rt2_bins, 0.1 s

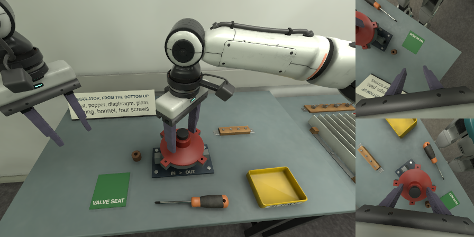R 422 -13 130, 0 0 -100, -76 65 0, 79. L 403 267 177, 0 0 -100, -70 71 0, 57. Base. Head 0 46. Camera 151 0 488, 70 0 -72, 0 -100 0

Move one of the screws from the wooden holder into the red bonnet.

0 128 128 133 128 128 128 98 128 128 128 128 128 128 141 128 128 128 128 128
